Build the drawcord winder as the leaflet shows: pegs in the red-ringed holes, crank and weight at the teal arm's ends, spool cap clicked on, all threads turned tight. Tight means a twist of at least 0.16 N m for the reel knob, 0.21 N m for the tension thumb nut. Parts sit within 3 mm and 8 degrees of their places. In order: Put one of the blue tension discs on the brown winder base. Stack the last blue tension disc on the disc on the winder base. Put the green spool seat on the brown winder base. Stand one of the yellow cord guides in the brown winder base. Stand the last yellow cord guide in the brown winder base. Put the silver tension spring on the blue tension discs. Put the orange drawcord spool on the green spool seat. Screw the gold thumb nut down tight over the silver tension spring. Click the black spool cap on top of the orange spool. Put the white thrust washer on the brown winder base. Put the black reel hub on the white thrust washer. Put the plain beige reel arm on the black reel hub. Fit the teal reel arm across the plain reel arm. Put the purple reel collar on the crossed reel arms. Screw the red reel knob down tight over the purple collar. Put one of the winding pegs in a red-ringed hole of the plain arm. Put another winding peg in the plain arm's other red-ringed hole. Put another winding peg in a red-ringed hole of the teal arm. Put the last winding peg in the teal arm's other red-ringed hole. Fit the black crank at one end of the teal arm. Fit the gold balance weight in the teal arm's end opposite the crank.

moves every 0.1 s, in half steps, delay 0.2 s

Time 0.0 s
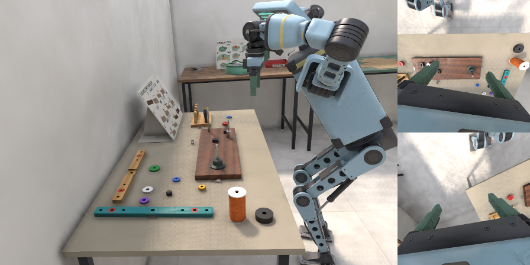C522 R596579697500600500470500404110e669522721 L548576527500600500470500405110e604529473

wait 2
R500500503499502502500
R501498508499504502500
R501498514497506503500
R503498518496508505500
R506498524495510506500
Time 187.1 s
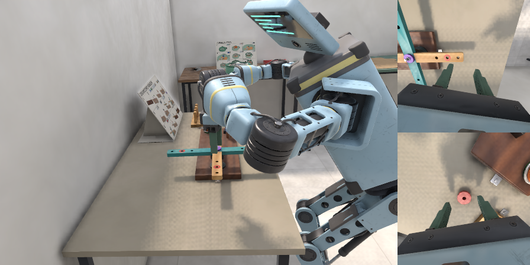C522 R527647639501600500426501432063e603584650 L506604462499600501469501405048e534571393

R500508500
hold
hold
R500500500
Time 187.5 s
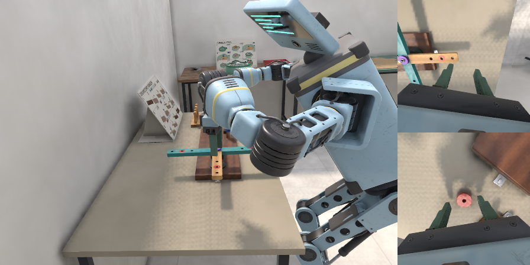C522 R527649639500600500426501432063e604585650 L506604460499600500468500405048e535571392

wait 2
R500512500
R500522500
R498524499
R498520499
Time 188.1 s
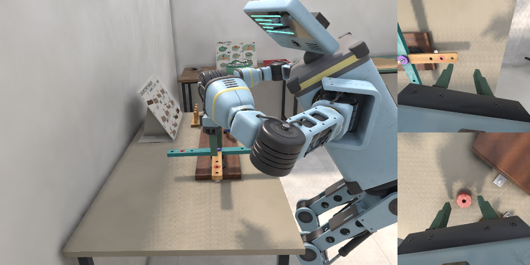C522 R527651639501600500426501432063e603586650 L506604460499600500468500405048e535571392

R500512500
hold
hold
R500500500500500500460
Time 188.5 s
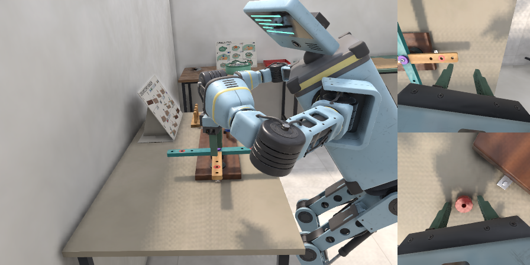C522 R527654639500600500426501432063e603587649 L506604460499600500468500405048e535571392

R500500500500500500460
R500500500500500500460
R500500500500500500460
R500500500500500500490
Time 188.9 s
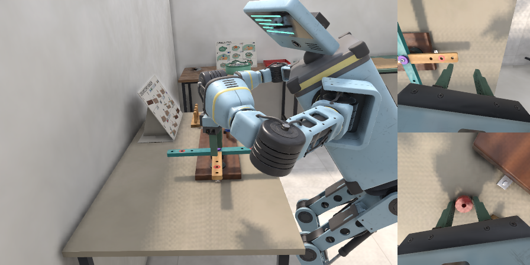C522 R527654639500600500427501432036e603587649 L506604460499600500468500405048e535571392

R500500500500500500490
R498496499500500500490
R497476495500498500500
R497450485500496500500
R492432460500490500500
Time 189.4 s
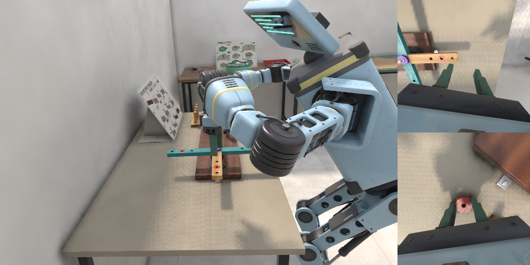C522 R526652638500600500427501432036e603587650 L506604460500600500468500405048e535571392

R487426434500482500500
R483428415500478500500
R479434407498476499500
R479442401498474499500e448474478
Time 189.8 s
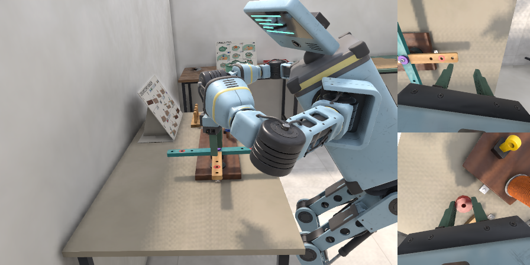C522 R524637625500600501435500424036e599582648 L506604460499600500468500405048e535571392

R478446398500474500500
R480448397500474500500
R477452397498474499500
R479458401498474499500
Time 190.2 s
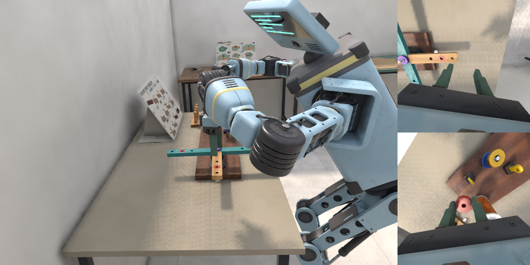C522 R520624603500600501452501412036e587577642 L506604460500600500468500405048e535571392

R481464411500478500500
R484472429500482500500
R490482453500488500500
R494492476500494500500
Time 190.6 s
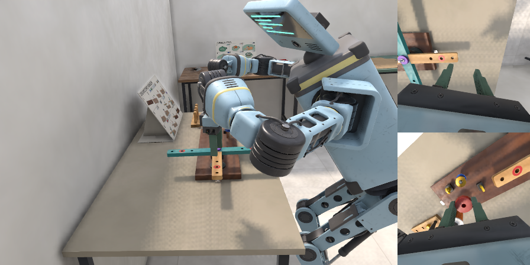C522 R516616583500600501467501405036e575573633 L506604460499600500468500405048e535571392

R498498493
hold
hold
hold
hold
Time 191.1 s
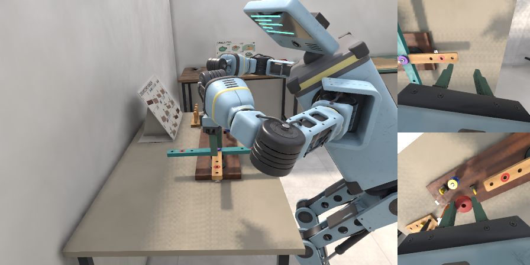C522 R516615580500600501470501405036e573573631 L506604460499600500468500405048e535571392

B500498506
B498495516
B497491528
B495487539
B494484548
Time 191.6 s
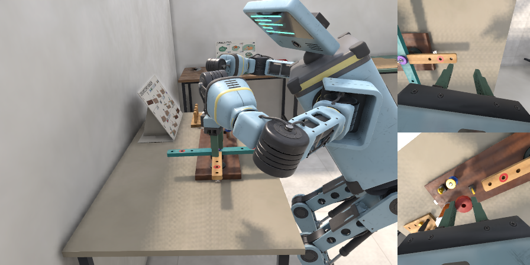C522 R514615578501600501473501404036e569573630 L508604457500600500471500404048e541571390

B493481556
B493479564
B493477570
B492475574
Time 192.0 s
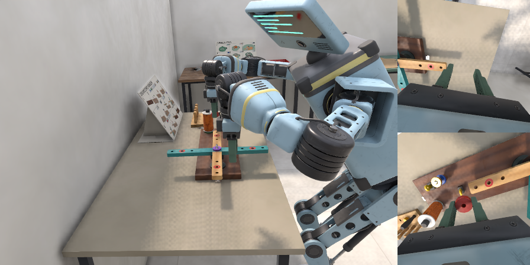C522 R509615565500600501488501401036e554573625 L522604445500600500487500401048e567571383

B492475576
B492475577
B492475576
B492476573
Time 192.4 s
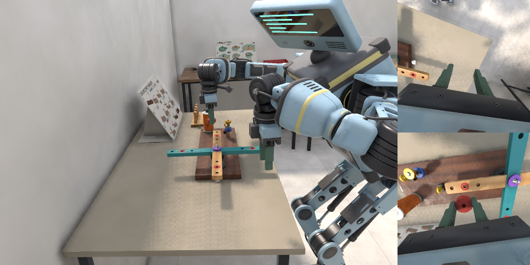C522 R505615546500600501511501401036e535573614 L545604432499600500510500400048e604571382

B493478567
B493480561
B494482554
B495485545
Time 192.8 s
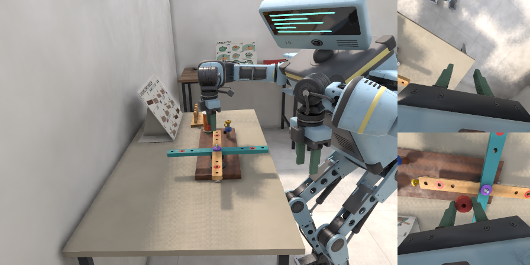C522 R506615527500600501533501406036e520573600 L570604424500600500531500405048e637571388

B496489534
B497493524
B498496513
hold
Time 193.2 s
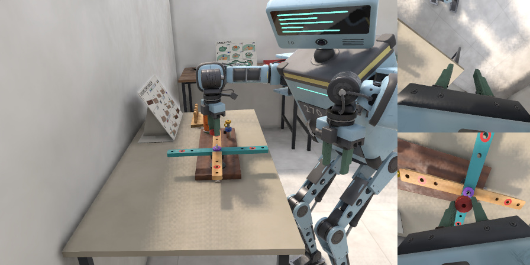C522 R508615516500600501545501410036e514573592 L584604422500600499543500410048e653571394

hold
hold
hold
hold
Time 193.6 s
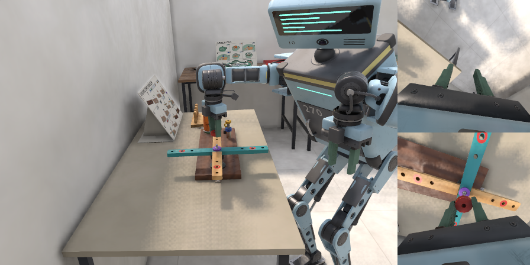C522 R508615515500600501546501411036e513573591 L586604422500600499544500410048e654571394

R503514500
R503528500
R503530500
R500524500
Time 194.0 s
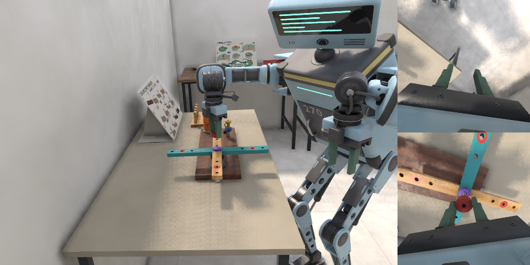C522 R509618514500600501546501411036e513574591 L586604422500600499544500410048e654571394

R500518500
R500510500
R500504500
R500502500
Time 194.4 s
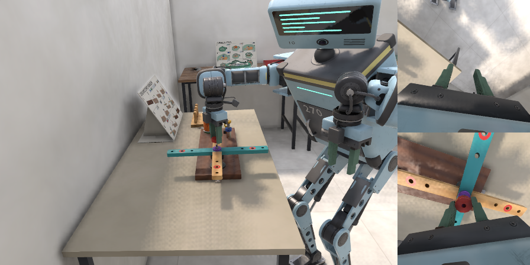C522 R509622514500600501546501411036e513576592 L586604422500600499544500410048e654571394

hold
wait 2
R500502500
R501504498
R501506498
